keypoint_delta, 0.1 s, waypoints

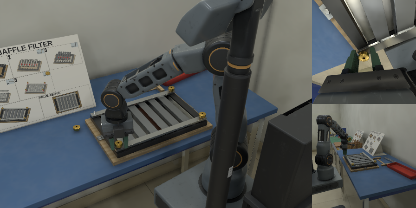R -116 716 836, 1 100 0, 97 -1 23, 32. Base. Camera 766, 1 56 83, 100 -1 0

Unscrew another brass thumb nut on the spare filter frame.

R500499500510501545489501455 B500500500
